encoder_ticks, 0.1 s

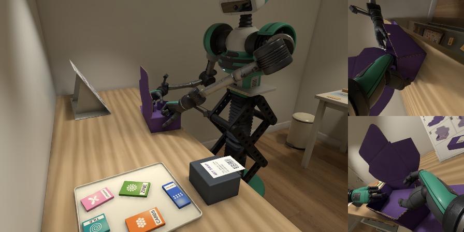R joints -8 23 3 101 103 -43 -8, 461 -162 75, 15 95 -26, 98 -12 13, 47, tips 16 16 124, 23 79 125, 7 79 125, -10 41 64, -22 39 58. L joints 96 42 -127 107 15 -11 9, 502 47 40, 71 -7 -70, 19 98 9, 15, tips 15 -32 124, 24 -62 126, 7 -61 125, -10 -40 65, -21 -39 59. Torso joints 293. Base. Camera 857 893 475, -40 -83 -39, -90 43 1
1957,2311,2084,3202,3223,1560,1956,47,16,16,124,23,79,125,7,79,125,-10,41,64,-22,39,58,3143,2523,608,3264,2221,1923,2149,15,15,-32,124,24,-62,126,7,-61,125,-10,-40,65,-21,-39,59,293,0,0,2048

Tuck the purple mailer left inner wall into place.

1959,2308,2084,3197,3225,1558,1952,48,15,16,124,23,79,125,6,78,125,-10,41,64,-21,39,58,3173,2492,578,3261,2242,1900,2146,14,15,-32,125,24,-61,126,7,-61,125,-10,-41,74,-21,-39,59,293,0,0,2048
